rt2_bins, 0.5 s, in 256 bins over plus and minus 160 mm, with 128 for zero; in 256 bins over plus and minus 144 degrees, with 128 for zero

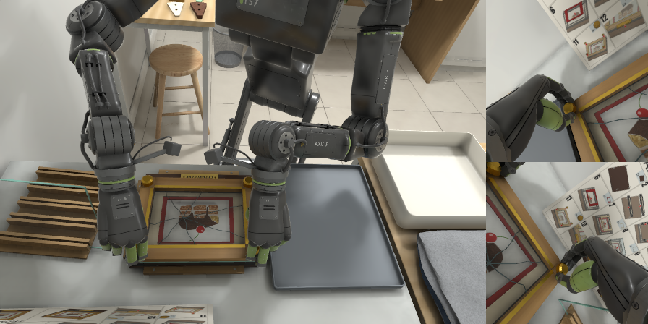R 621 -51 857, 12 -11 -99, 69 72 0, 15, tips 21 32 124, 23 66 125, 6 58 126, -10 43 56, -22 42 51. L 519 158 857, 1 -1 -100, -91 -42 0, 16, tips 14 -32 124, 23 -62 125, 6 -64 125, -10 -42 57, -22 -41 52. Base. Camera 828 210 1452, -64 -20 -75, -39 92 9

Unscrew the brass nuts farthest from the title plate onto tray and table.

0 128 128 129 127 128 96 244 127 121 130 129 132 129 128 132 130 128 126 134 129 126 134 129 128 131 128 128 96 244 127 135 131 129 125 129 128 124 129 128 130 135 128 130 134 128 128 128
